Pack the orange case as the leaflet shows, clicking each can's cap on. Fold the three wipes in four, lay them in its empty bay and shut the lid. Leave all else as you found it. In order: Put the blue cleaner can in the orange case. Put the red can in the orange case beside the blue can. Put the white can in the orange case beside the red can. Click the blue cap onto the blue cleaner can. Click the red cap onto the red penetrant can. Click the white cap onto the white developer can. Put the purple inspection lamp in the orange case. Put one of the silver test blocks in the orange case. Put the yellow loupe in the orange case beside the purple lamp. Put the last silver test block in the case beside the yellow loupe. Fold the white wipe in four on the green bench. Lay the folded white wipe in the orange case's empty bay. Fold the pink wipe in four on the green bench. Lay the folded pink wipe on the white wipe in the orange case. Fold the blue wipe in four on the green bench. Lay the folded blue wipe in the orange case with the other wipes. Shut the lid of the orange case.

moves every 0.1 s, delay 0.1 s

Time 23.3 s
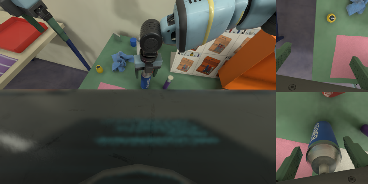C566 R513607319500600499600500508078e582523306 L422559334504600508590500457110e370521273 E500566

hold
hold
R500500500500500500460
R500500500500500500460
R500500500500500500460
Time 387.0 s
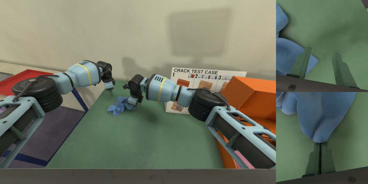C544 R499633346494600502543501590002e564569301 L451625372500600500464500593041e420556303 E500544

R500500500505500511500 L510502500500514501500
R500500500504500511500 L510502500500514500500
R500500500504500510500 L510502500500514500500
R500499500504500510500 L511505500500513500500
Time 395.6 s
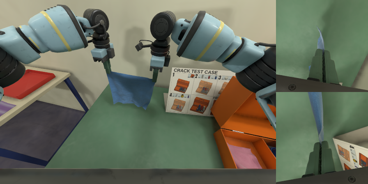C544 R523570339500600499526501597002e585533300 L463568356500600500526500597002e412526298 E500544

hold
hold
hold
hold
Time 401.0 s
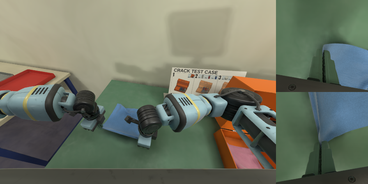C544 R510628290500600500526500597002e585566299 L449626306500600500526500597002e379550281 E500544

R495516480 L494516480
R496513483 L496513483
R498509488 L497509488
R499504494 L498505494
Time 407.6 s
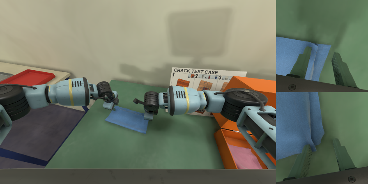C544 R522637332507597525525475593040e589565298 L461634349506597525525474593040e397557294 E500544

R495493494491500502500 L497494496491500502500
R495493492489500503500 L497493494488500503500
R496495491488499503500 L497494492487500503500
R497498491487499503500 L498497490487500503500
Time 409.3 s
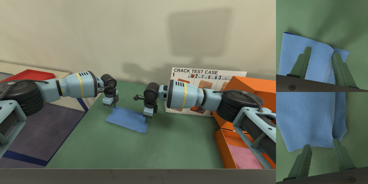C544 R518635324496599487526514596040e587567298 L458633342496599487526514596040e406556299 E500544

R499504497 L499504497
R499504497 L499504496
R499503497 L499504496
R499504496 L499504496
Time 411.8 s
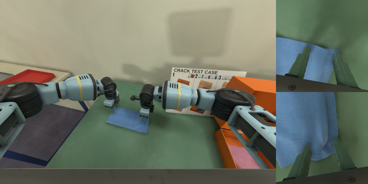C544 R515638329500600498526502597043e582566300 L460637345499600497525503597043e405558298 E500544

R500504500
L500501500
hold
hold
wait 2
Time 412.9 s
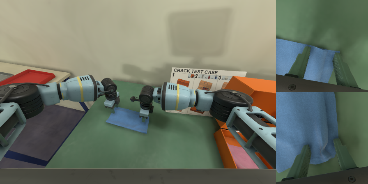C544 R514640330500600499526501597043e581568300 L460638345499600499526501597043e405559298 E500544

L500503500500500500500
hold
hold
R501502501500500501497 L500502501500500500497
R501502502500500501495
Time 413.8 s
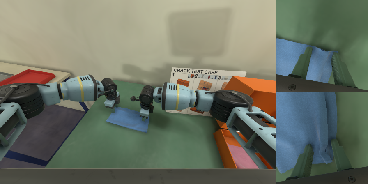C544 R515640331499600499526501597034e582568300 L461638346500600499526501597034e406559298 E500544

R501503503 L501503502500500500497
R501503503501500499497 L501503502
R501503503 L500503502500500500497
R501503503500501500497 L500503502
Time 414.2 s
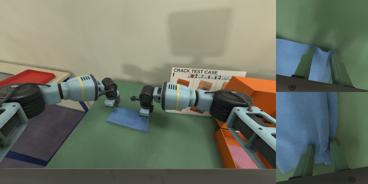C544 R515640331500600499525501597029e581568300 L461638347500600499526501597029e406559299 E500544

hold
R501503501500500500500
hold
hold
R501503502500500500507 L500503501500500500506
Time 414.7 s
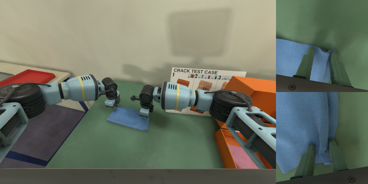C544 R515640332500600499526501597026e581568300 L461638347500600499526501597029e406559299 E500544

R502503503500500500511 L501502502500500500510
R502502503 L501502503
R502502503500500500516 L501502503500500500504
R501502504 L500502503
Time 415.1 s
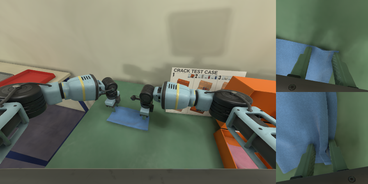C544 R515640332500600499526501597026e581568300 L461638348500600499526501597043e407559299 E500544

R501502504501500500520 L500502502500500500504
R501502503 L501502502
R501502502 L501502502
R501502502
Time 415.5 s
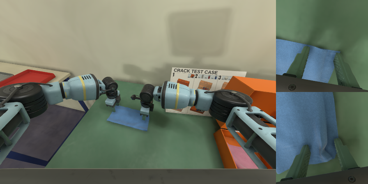C544 R515640334499600500525501597046e581568300 L461638349500600499526501597046e408559299 E500544

hold
hold
hold
R501498500 L500494500
R502492500 L500485500500501500500
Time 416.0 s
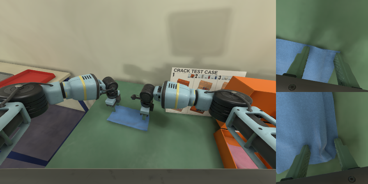C544 R515640334499600499526501597046e581568300 L461638349499600499526501597047e408559299 E500544

R503485499500501499500 L500480500501504500500
R504482497 L499482498500508500500e495487499
R506482494 L499489497500512499500e496490499
R509483492501500500500 L499494496500515499500e496495499
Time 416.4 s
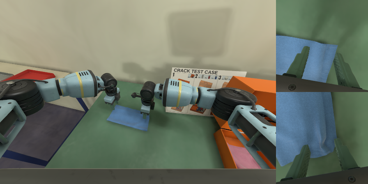C544 R517634333500600499526501596046e584564300 L461630348500600500534500594047e406554299 E500544

R511486489 L499498496499516500500
R512489487500500500503e516491498 L499498496499516500500
R512488486 L499496497500516500500
R513489485 L499496496500516500500
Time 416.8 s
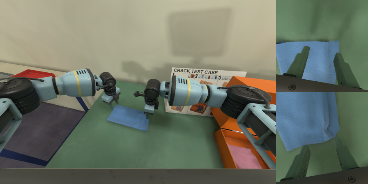C544 R521627328500600501527499596049e591560298 L461628346500600499556500583047e404553298 E500544

R514489485 L499496496500516500500
R514490485 L499498496500515500500
R513490485 L499498497500515500500
R513490485 L499497496500516500500
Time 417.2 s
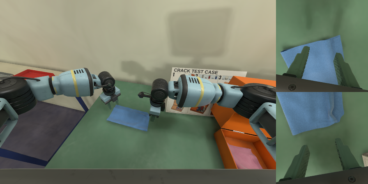C544 R527622321500600500527500596049e599558296 L460627345500600500573500568047e402552297 E500544

R514491486 L499497496499516500500
R515492486500500499503 L499498496499515500500
R516494486 L500499497500515500500
R517495486 L500500497500516500500
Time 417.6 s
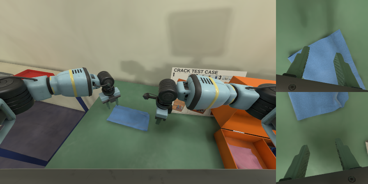C544 R533618314500600501526499596052e606556292 L460626343500600500587500549047e401552297 E500544

R518497486 L500501497500516500500
R518498486 L499502496500516500500
R518499487 L499503496500516500500
R518499487499500500503e517495487 L500503497499515500500
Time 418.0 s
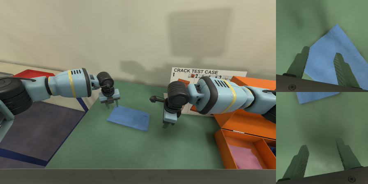C544 R540617308500600500527499596052e614555287 L460626342500600500597500526047e400552296 E500544

R518499486 L500502497499515500500
R518498486 L500502497500516500500
R519499487 L499502497500516500500
R519499487 L499502497500515500500
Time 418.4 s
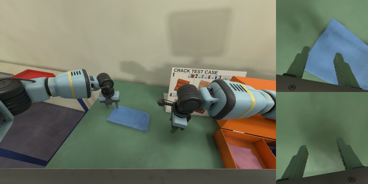C544 R548616302500600500527500596055e621554280 L460627340500600500600500502047e399552296 E500544

R518499487 L499502497500515500500e499497500
R517498487 L500502497500515500500
R514498489 L500501498500513500500
R510499492 L500501498500509500500
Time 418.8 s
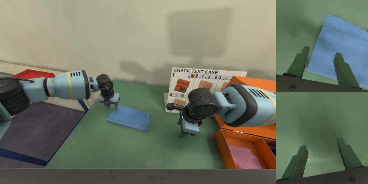C544 R555615297500600500527500596055e628553273 L459628339500600500598500480047e399552296 E500544

R505500496 L500501499500505500500
R502500499
hold
hold
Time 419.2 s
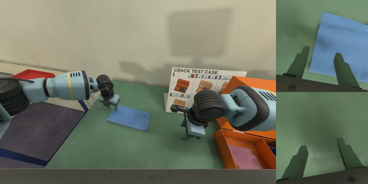C544 R558615295500600499527501596055e629553271 L459628339500600500596500474047e399552296 E500544

L500508499
L501516499499500499500
L501520499
L501517500500501499500
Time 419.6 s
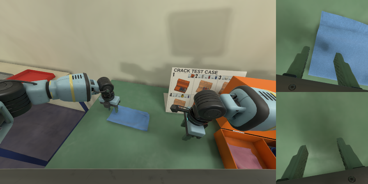C544 R557615295500600499527501596055e629553271 L460632339501600499596499474047e399554296 E500544

L501511500
L500504500
hold
hold
L500502500
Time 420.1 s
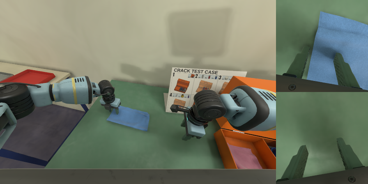C544 R557615295500600499527500596055e629553271 L460636339501600499596498473047e400556296 E500544

L500504500
L500506500
L500505500
L500503500
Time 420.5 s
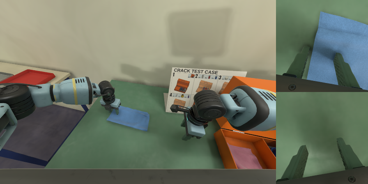C544 R557615295500600499527500596055e629553271 L460638339502600499596498473047e400557296 E500544

hold
hold
L500503499500500500494
L501503499500500500490
L502503499
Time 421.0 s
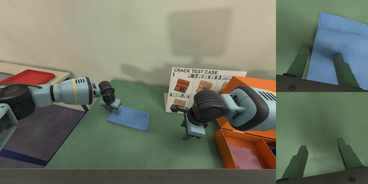C544 R557615295500600499527501596055e629553272 L460638339502600500596498473037e400557296 E500544

L502503499500500501495
L502503499
L502503499500500500496
L503503499
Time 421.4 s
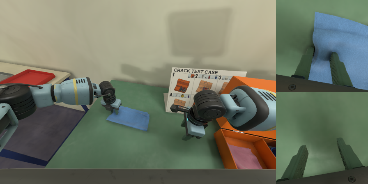C544 R557615295500600499527501596055e629553272 L461638339502600500596498473027e401557296 E500544

L502503498499500501496
L502503498
L502503499500500500495
L503503498500500500500
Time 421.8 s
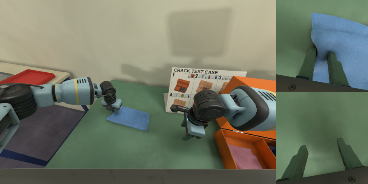C544 R557615295500600499527501596055e629553271 L462638338502600499596498473018e401558296 E500544

L502503498500500500496
L503503498
L502503499500500501496
L503503499
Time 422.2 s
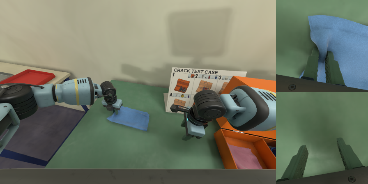C544 R557615295500600499527501596055e629553272 L463638338502600500596498473014e402558297 E500544

L503503499499500500496
L502503498
L502503498500500500495
L503503498
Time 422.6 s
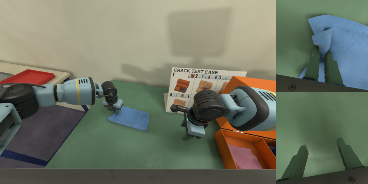C544 R557615295500600499527501596055e629553271 L464638338502600499596498473010e402558297 E500544

L503503498
hold
L501503499
hold
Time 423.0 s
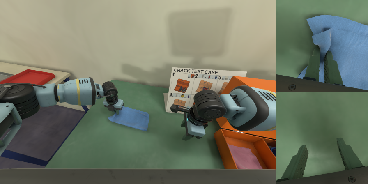C544 R557615295500600499527501596055e629553272 L465638337502600500596498473010e403558297 E500544

hold
L501501499
L500499499
hold
L500499500
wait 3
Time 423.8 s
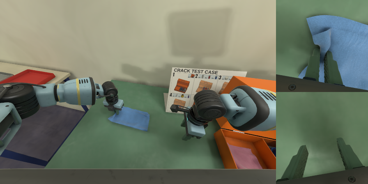C544 R557615295500600499527500596055e629553271 L465637337502600500596498473010e403557297 E500544

L503497499
L507493498500500501500
L511490498
L513488497500500501500
L514486496
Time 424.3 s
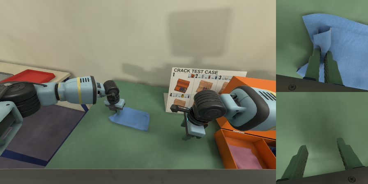C544 R557615295500600499527500596055e629553271 L468634336501600500596499473010e405556298 E500544

L515486496
L515487496
L515488496
L515487496
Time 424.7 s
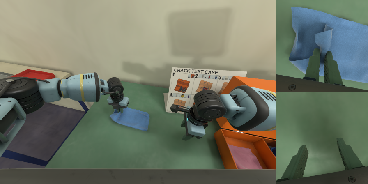C544 R557615295500600499527501596055e629553271 L474628335500600500596500473010e409553300 E500544

L515487496
L515487496e511490504
L515487496
L515486496
